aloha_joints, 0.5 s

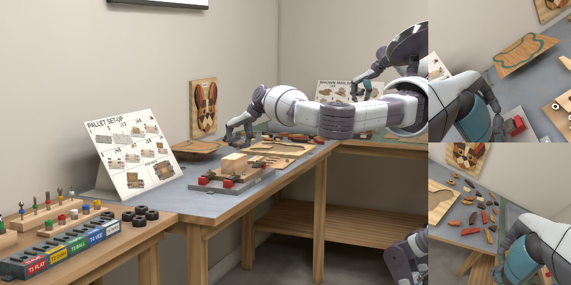R joints -29 97 90 135 81 -83 53, 569 -332 224, -1 0 -100, 100 -1 -1, 14, tips 22 34 153, 23 82 155, 8 55 93. L joints 131 90 -90 118 63 -67 49, 663 539 98, 4 2 -100, -96 -28 -5, 0, tips 24 -44 133, 27 -72 136, 8 -55 79. Torso joints 291. Base. Camera -806 2355 555, 65 -74 -18, -75 -66 -1
[2.279, 1.578, -1.573, 2.051, 1.099, -1.162, 0.847, 0.00, 0.024, -0.044, 0.133, 0.027, -0.072, 0.136, 0.008, -0.055, 0.079, -0.503, 1.700, 1.568, 2.355, 1.413, -1.451, 0.929, 0.11, 0.022, 0.034, 0.153, 0.023, 0.082, 0.155, 0.008, 0.055, 0.093, 0.291, 0.000, 0.000, 0.000]

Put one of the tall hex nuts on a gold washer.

[2.267, 1.636, -1.586, 2.013, 1.134, -1.079, 0.748, 0.00, 0.025, -0.050, 0.130, 0.028, -0.066, 0.133, 0.008, -0.055, 0.080, -0.492, 1.703, 1.577, 2.352, 1.423, -1.463, 0.928, 0.12, 0.022, 0.034, 0.153, 0.023, 0.082, 0.154, 0.008, 0.055, 0.092, 0.285, 0.000, 0.000, 0.000]
